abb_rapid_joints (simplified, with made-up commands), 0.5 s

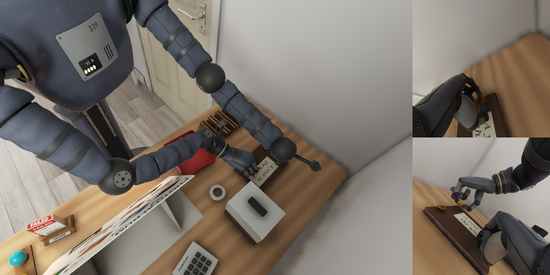R joints 40 -4 -86 63 -32 -64 98, 572 122 21, 52 5 -85, 85 6 52, 0, tips 21 44 80, 17 51 125, 6 44 75, -10 40 66, -22 39 60. L joints 52 -1 -32 32 -12 -90 106, 650 226 25, 0 0 -100, -8 -100 0, 8, tips 17 -30 107, 18 -62 108, 6 -45 64, -10 -42 57, -22 -41 52. Torso joints 761. Base. Camera 575 -278 743, -25 51 -82, 87 49 3
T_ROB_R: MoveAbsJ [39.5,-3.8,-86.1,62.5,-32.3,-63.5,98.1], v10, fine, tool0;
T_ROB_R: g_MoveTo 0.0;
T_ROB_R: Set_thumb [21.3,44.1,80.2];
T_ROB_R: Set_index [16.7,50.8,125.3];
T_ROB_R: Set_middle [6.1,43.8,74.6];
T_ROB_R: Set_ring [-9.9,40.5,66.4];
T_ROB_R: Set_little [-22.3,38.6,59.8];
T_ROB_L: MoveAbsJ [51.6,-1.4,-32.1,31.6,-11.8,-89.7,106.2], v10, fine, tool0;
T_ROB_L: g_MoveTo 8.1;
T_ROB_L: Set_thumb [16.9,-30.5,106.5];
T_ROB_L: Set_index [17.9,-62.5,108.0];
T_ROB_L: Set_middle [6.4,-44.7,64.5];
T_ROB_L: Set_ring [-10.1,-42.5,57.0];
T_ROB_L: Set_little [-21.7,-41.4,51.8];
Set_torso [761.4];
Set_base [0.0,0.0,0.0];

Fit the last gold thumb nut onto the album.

T_ROB_R: MoveAbsJ [39.2,-4.3,-86.3,60.0,-31.4,-62.2,98.4], v30, fine, tool0;
T_ROB_R: Set_thumb [21.2,44.6,80.1];
T_ROB_R: Set_index [17.6,44.3,122.4];
T_ROB_R: Set_middle [6.4,43.8,74.3];
T_ROB_R: Set_ring [-9.9,40.1,66.4];
T_ROB_R: Set_little [-22.3,38.6,59.7];
T_ROB_L: MoveAbsJ [54.2,-2.4,-35.6,24.5,-8.3,-85.5,108.1], v60, fine, tool0;
T_ROB_L: g_MoveTo 0.0;
T_ROB_L: Set_thumb [16.7,-32.5,105.4];
T_ROB_L: Set_index [18.7,-57.5,106.0];
T_ROB_L: Set_middle [6.4,-44.2,65.2];
T_ROB_L: Set_ring [-10.2,-42.7,56.7];
T_ROB_L: Set_little [-21.4,-41.4,51.8];
Set_torso [759.4];
